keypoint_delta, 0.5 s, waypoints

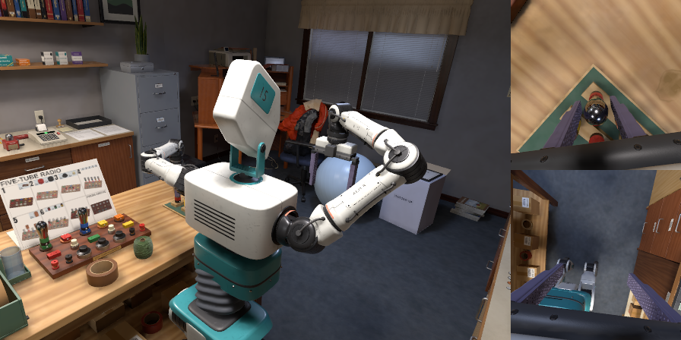R 283 478 1064, 0 100 0, 77 0 -64, 128. L -371 799 1623, 0 100 0, -19 0 98, 57. Base. Camera 884, 2 37 93, 100 -5 0

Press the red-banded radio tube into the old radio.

R500500500 L501513500499500501499500501 B500500500
